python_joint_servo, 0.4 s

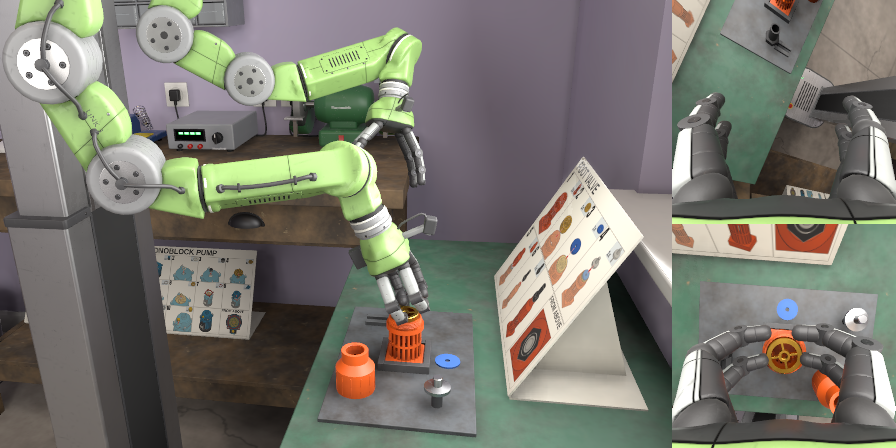R joints -18 -21 33 82 151 82 -100, 489 -88 97, 42 4 -90, 9 -100 0, 19, tips 18 -19 129, 18 15 128, -18 26 131, -18 -26 131. L joints 21 -31 77 57 139 157 126, 404 213 235, -8 -46 -88, -89 -37 27, 126, tips 18 74 147, 18 -74 147, -18 -74 147, -18 74 147. Torso joints 829. Base. Camera 536 -963 564, -18 92 -34, 98 18 -3
right.servo_j([-0.320, -0.367, 0.579, 1.423, 2.628, 1.429, -1.739])
right.gripper.move(0.019)
right.move_thumb(0.018, -0.019, 0.129)
right.move_index(0.018, 0.015, 0.128)
right.move_middle(-0.018, 0.026, 0.131)
right.move_ring(-0.018, -0.026, 0.131)
left.servo_j([0.366, -0.534, 1.347, 0.997, 2.421, 2.741, 2.208])
left.gripper.move(0.126)
left.move_thumb(0.018, 0.074, 0.147)
left.move_index(0.018, -0.074, 0.147)
left.move_middle(-0.018, -0.074, 0.147)
left.move_ring(-0.018, 0.074, 0.147)
torso.move(0.829)
base.move(0.000, 0.000, 0.000)

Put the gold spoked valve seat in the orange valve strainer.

right.servo_j([-0.321, -0.366, 0.580, 1.423, 2.627, 1.431, -1.739])
right.gripper.move(0.040)
right.move_thumb(0.018, -0.031, 0.132)
right.move_index(0.018, 0.030, 0.132)
right.move_middle(-0.018, 0.030, 0.132)
right.move_ring(-0.018, -0.030, 0.132)
left.servo_j([0.367, -0.535, 1.348, 0.997, 2.421, 2.741, 2.207])
